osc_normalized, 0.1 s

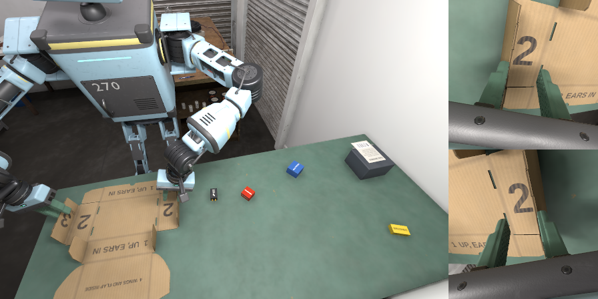R 494 -194 86, -1 30 -95, 0 -95 -30, 35. L 494 167 86, 1 -31 -95, -1 -95 31, 35. Base. Camera 867 304 701, -68 9 -73, 14 99 -1

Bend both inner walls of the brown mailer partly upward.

[-0.001, 0.053, -0.009, 0.039, -0.007, 0.000, 0.37, 0.000, -0.053, -0.009, -0.044, -0.002, -0.001, 0.36, 0.000, 0.000, 0.000]
